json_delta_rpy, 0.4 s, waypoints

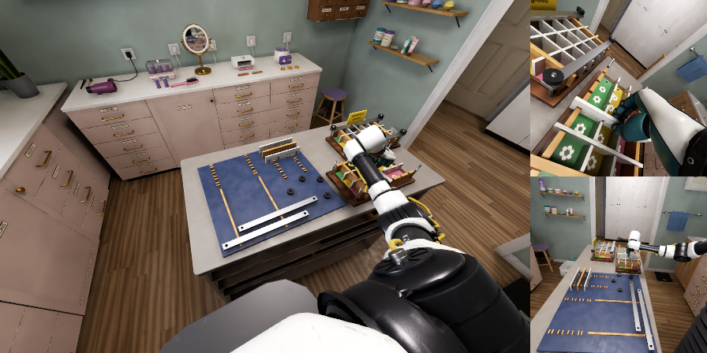R 383 -704 92, 0 -7 -100, -8 -99 7, 1, tips 14 39 125, 24 54 125, 6 56 125, -10 43 56, -22 42 51. Base. Head -26 48. Camera 63 -41 674, 60 -29 -75, -44 -90 0

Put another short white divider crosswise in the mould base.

{"arm": {"position": {"x": -0.4, "y": 1.0, "z": -3.0}, "rotation": {"roll": 1.1, "pitch": 1.2, "yaw": -2.5}, "grip": 0.00, "thumb": {"thumb_x": 2.4, "thumb_y": 17.7, "thumb_z": -6.6}, "index": {"index_x": -2.4, "index_y": -9.2, "index_z": -3.9}, "middle": {"middle_x": -0.5, "middle_y": -7.9, "middle_z": -3.8}, "ring": {"ring_x": -0.4, "ring_y": -0.5, "ring_z": 0.5}, "little": {"little_x": 0.7, "little_y": -0.8, "little_z": 0.8}}, "base": {"forward": 0.1, "left": 0.0, "turn_left": 0.0}}
